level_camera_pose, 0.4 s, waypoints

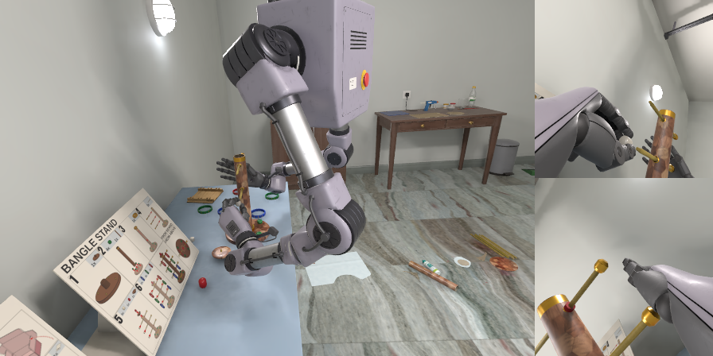R -149 396 1074, -42 -23 -88, -76 -44 48, 28, tips 55 104 74, 30 139 102, 5 154 102, -20 144 98, -44 123 85. L -125 418 865, 2 -1 100, 71 71 -1, 9, tips 15 -34 124, 21 -56 125, 5 -59 125, -12 -43 56, -28 -40 51. Base. Camera 1380, -3 36 93, 100 7 0
R463599519458477412424456548028t500500500i500500500m500500500r500500500l500500500 L469604466502499600571571499009t500500500i500500500m500500500r500500500l500500500 B500500500

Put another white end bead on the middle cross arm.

R463599517458477412424456548028t501501500i500502497r500499500l500501499 L469604466502500600570571499000t502481493i499509497m500509496r500501500l500501501
